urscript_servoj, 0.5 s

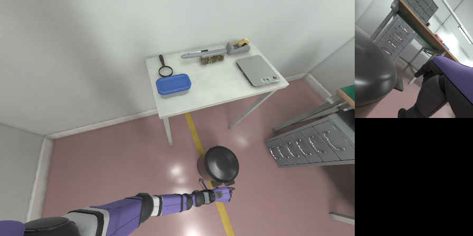R joints 19 1 57 -9 14 -5, 500 -111 373, 57 -10 -81, 80 -15 58, 47, tips 15 2 122, 15 93 121, 6 36 87, -9 31 79, -18 32 70. Torso joints 7. Base. Camera 217 59 1268, 12 42 -90, 96 -28 0
servoj([0.3328, 0.0216, 0.9893, -0.1498, 0.2483, -0.0812])
rq_move(126)
set_thumb([0.015, 0.002, 0.122])
set_index([0.015, 0.093, 0.121])
set_middle([0.006, 0.036, 0.087])
set_ring([-0.009, 0.031, 0.079])
set_little([-0.018, 0.032, 0.070])
set_torso([0.007])
set_base([0.000, 0.000, 0.0000])

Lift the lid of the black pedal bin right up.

servoj([0.2332, 0.2033, 0.6939, -0.0543, 0.3664, -0.0335])
set_index([0.016, 0.092, 0.122])
set_ring([-0.009, 0.031, 0.078])
set_little([-0.018, 0.032, 0.071])
